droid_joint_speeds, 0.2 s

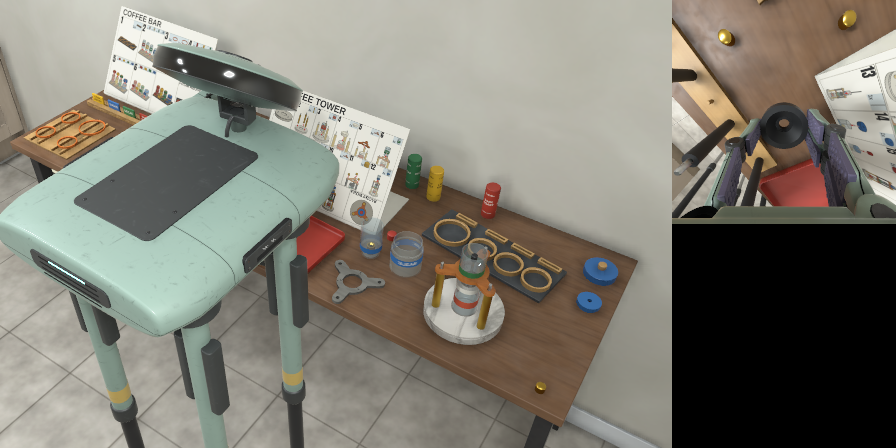R joints -106 94 81 111 -97 -97 114, 521 350 110, 0 0 -100, 87 -50 0, 56. Torso joints 606. Base. Camera -608 -697 1253, 63 40 -66, 55 -83 2

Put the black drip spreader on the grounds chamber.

[0.06, 0.19, -0.29, 0.58, -0.38, -0.07, -0.71, 0.59, 0.001, 0.000, 0.000, 0.00]
